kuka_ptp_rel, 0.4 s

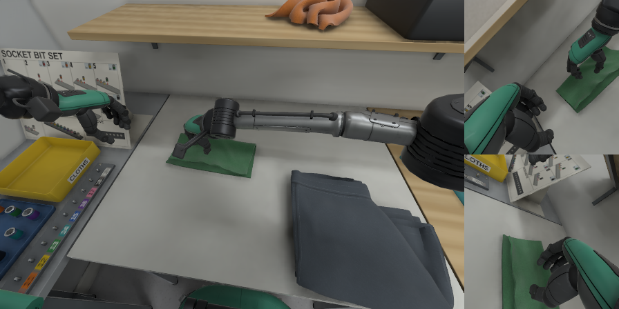R joints 91 10 -99 89 48 -47 45, 507 167 875, 17 4 -98, 62 77 14, 35, tips 14 22 124, 21 72 125, 4 72 126, -13 72 121, -28 74 109. L joints 97 103 -88 130 82 -49 14, 431 339 983, 11 -3 -99, -95 29 -11, 33, tips 15 -23 125, 21 -71 125, 4 -71 125, -12 -72 122, -27 -74 109. Torso joints 238. Base. Head 8 42. Camera 139 12 1285, 64 10 -76, 14 -99 -2

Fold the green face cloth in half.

R: PTP_REL {A1 0.25, A2 -8.78, A3 -1.24, A4 -13.86, A5 13.02, A6 6.45, A7 -19.30}
R: GRIP(35.5)
L: PTP_REL {A1 1.00, A2 0.99, A3 1.54, A4 -1.26, A5 4.71, A6 -2.54, A7 -5.01}
L: GRIP(33.4)
